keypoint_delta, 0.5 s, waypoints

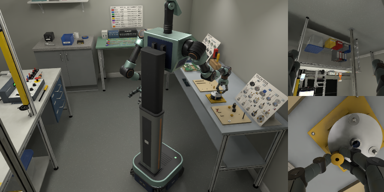R 733 1038 1688, 0 100 0, -88 0 48, 12, tips 0 -15 145, 12 14 146, -12 13 146. L -103 1083 1639, -60 64 -47, 62 0 -79, 126, tips 0 75 145, 12 -74 147, -12 -74 147. Base. Camera 1964, 0 54 84, 100 1 0

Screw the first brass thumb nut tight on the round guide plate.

R499499498469501497529500507t500516493i500488495m500491497 L500500499 B500500500
